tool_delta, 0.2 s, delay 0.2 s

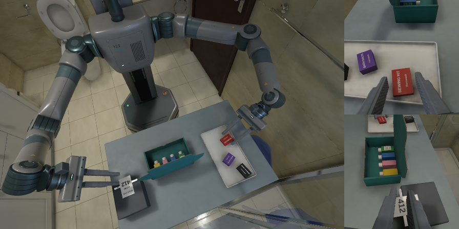R -245 625 69, 67 74 6, 9 0 -100, 20. L 237 767 271, -58 72 -38, -56 0 83, 53. Base. Camera 797, -5 88 47, 100 6 0

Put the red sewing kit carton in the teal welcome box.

R500500500 L500500508500500500500 B500500500
